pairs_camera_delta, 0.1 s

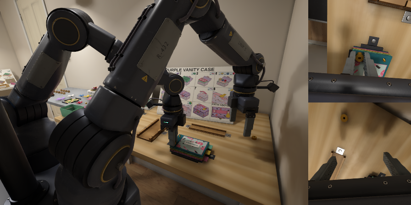R 320 85 544, 7 94 33, -7 34 -94, 100. L 74 146 554, 7 94 34, 48 -33 82, 17. Base. Camera 369, -7 -94 -33

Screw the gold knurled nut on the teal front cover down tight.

R: position x=+0 y=+0 z=+0 | L: position x=+0 y=+1 z=+0 rotation rx=+2.0 ry=+26.3 rz=+9.4 grip=-6
